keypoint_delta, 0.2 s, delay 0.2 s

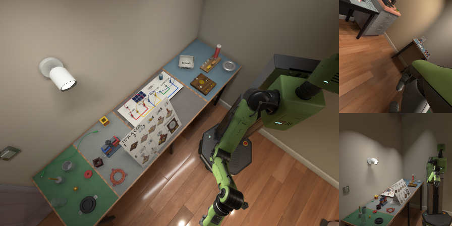R 176 916 -85, -19 98 9, -38 1 -92, 13, tips 17 27 106, 17 67 108, 6 43 74, -10 40 66. Base. Camera 1238, 1 90 44, 100 -1 0

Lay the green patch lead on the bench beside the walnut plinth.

R498500500503500503499500495t500500501i500500500m500500500r500500500 B591494426
